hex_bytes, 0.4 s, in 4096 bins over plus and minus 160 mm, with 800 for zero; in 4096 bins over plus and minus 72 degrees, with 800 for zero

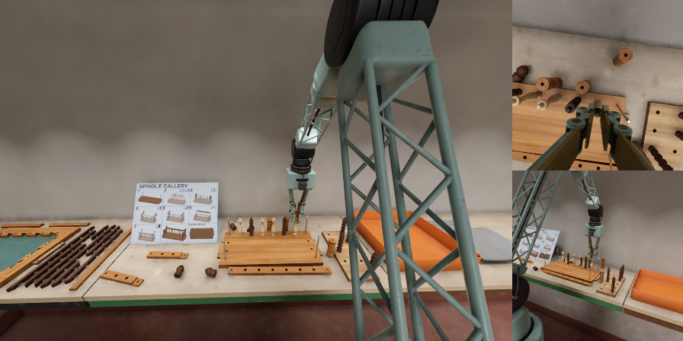R 199 499 717, 0 100 0, 100 0 3, 14. Base. Head -21 20. Camera 1482, 0 34 94, 100 0 0

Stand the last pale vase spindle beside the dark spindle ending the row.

7A38996B7800800800D0D800800800800800
